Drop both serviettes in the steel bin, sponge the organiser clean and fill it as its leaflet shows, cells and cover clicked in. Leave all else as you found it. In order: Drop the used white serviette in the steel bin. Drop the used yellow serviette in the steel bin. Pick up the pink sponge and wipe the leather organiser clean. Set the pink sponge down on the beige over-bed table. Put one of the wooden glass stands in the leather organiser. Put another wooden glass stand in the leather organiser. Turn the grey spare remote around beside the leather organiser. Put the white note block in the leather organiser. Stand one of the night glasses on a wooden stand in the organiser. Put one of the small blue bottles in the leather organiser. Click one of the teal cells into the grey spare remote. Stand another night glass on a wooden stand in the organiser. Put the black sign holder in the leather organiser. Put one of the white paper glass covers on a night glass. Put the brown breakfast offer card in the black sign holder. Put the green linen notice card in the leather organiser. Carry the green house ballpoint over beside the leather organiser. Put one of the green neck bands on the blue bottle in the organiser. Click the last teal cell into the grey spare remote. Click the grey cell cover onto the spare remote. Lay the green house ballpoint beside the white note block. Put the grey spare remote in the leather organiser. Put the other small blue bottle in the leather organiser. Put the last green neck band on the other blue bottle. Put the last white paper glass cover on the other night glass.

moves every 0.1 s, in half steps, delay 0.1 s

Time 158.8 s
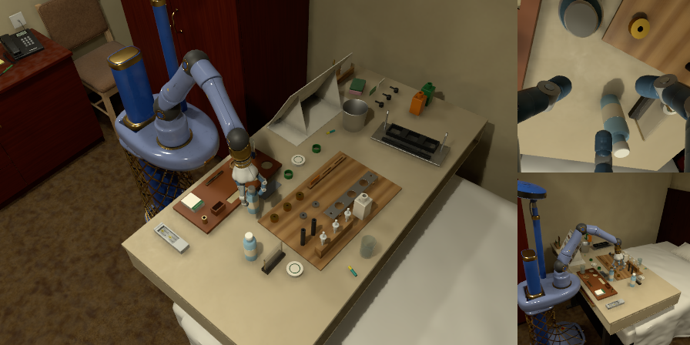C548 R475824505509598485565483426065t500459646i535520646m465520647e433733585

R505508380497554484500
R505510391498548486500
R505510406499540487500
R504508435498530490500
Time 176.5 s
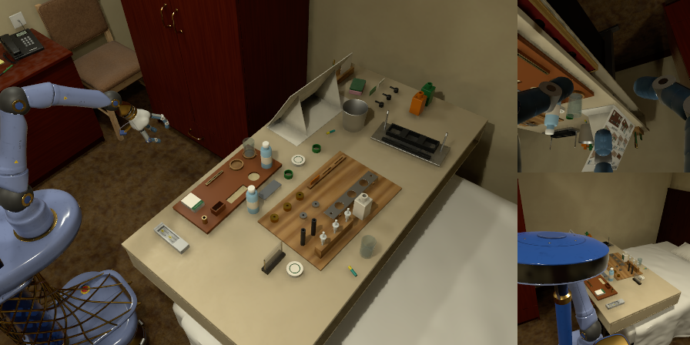C548 R381817589550584521505473596061t500461646i534519646m466519646e292727534

B482480530
B484482526
B486484522
B488486519
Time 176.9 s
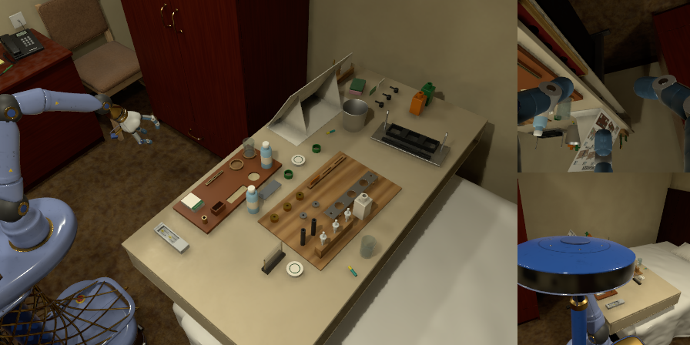C548 R372817588548584526497473596061t500461646i534519646m466519646e288727524

B491489516
B493492513
B495495509
B497497505
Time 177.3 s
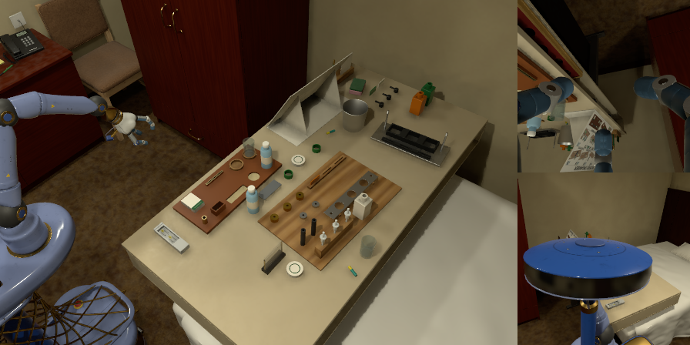C548 R368817587547584528492473596061t500461646i534519646m466519646e287727519

hold
hold
hold
B500498500
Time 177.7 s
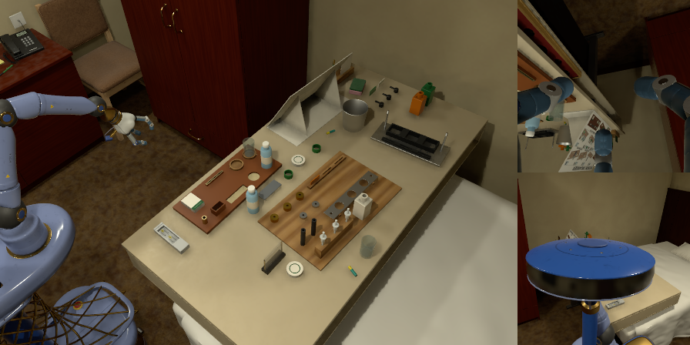C548 R367817587547584528492473596061t500461646i534519646m466519646e286727518

B500495500
B500491500
B499487499
B499482499
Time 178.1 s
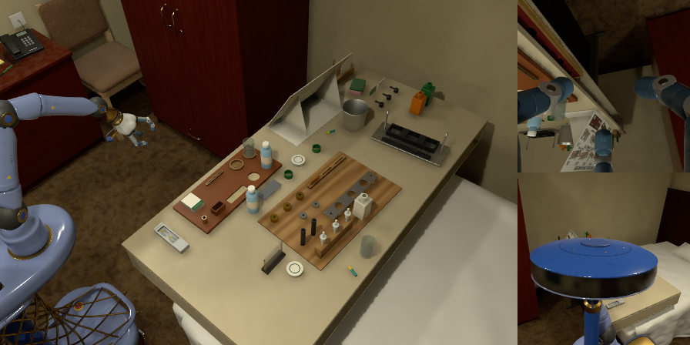C548 R369817585547584528492473596061t500461646i534519646m466519646e288727517

B499478499
B499474499
B499471499
B499466499
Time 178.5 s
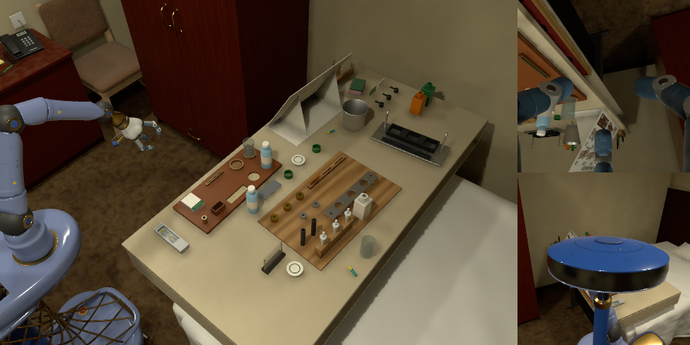C548 R377817578547584528492473596061t500461646i534519646m466519646e295727511

B498463499
B498460499
B498456498
B498452498
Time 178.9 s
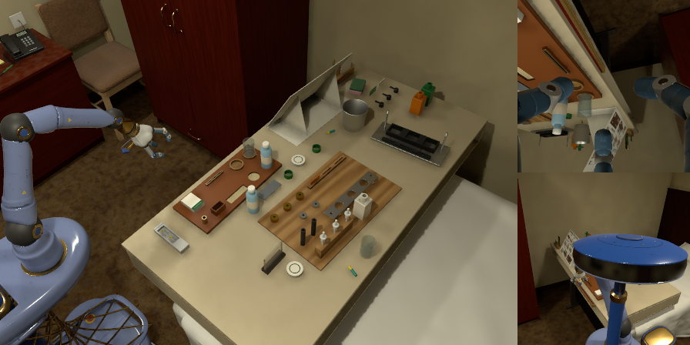C548 R390817567547584528492473596061t500461646i534519646m466519646e307727501

B498449498
B498447498
B498447498
B497444498
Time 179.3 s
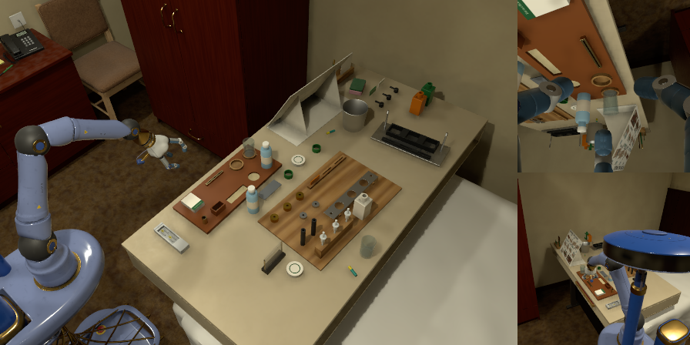C548 R407817552547584527493473596061t500461646i534519646m466519646e323727486

B497441498
B497440498
B498439498
B498438498
